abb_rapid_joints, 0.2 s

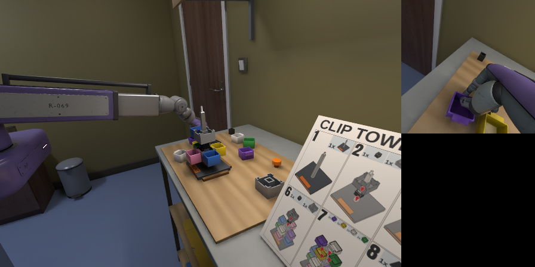R joints -16 78 132 7 -41 14, 727 240 42, -5 26 -97, 100 7 -3, 0, tips 16 40 123, 17 55 121, 6 37 87, -9 32 78, -18 32 70. Torso joints 702. Base. Camera 423 -634 395, 32 88 -34, 92 -37 -10
MoveAbsJ [-16.1,78.2,132.0,7.1,-40.8,13.6], vmax, fine, tool0;
g_MoveTo 0.0;
Set_thumb [15.6,40.4,123.1];
Set_index [17.3,55.3,120.9];
Set_middle [5.9,37.0,87.2];
Set_ring [-8.7,31.7,78.1];
Set_little [-18.2,32.0,70.3];
Set_torso [701.9];
Set_base [0.0,0.0,0.0];

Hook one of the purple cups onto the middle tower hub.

Set_thumb [17.6,61.4,113.2];
Set_index [19.3,39.6,114.8];
Set_middle [6.9,35.0,83.4];
Set_ring [-8.7,30.7,74.1];
Set_little [-16.3,30.8,66.5];
